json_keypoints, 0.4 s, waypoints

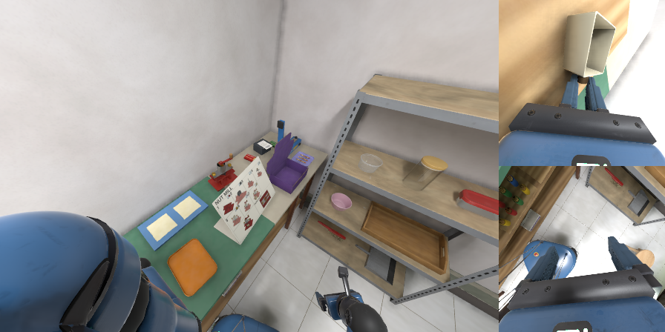R 318 -216 1039, 41 0 -91, 38 -91 17, 94. L 76 623 890, -44 58 -68, -29 63 72, 18. Base. Camera 109 26 1764, 70 23 -67, 31 -95 0
{"right": {"points": [269.1, -215.0, 1148.2, 296.5, -163.8, 1028.8, 339.9, -267.3, 1048.7]}, "left": {"points": [128.4, 552.7, 971.8, 70.4, 634.9, 903.7, 81.6, 610.9, 876.0]}, "base": [0.0, 0.0, 0.000]}

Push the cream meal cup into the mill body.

{"right": {"points": [268.6, -216.3, 1148.2, 296.2, -164.3, 1029.1, 339.4, -268.0, 1048.4]}, "left": {"points": [127.9, 553.3, 1000.3, 73.4, 629.3, 924.5, 79.4, 616.7, 910.1]}}
